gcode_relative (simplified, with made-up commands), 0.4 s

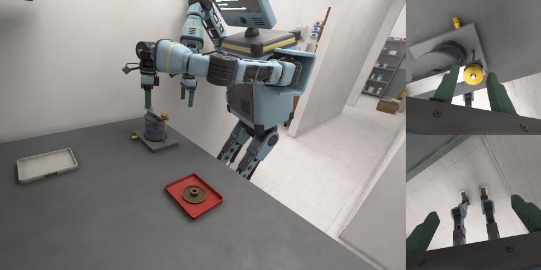R 358 -71 118, 0 0 -100, 0 -100 0, 110. L 583 51 158, 1 1 -100, -25 -97 -1, 42. Base. Camera 737 905 461, -41 -79 -46, -91 40 12

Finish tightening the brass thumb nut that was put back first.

T2 G91 G1 X-0.4 Y-0.3 Z-3.3 A0.0 B0.0 C-1.0 S0.0
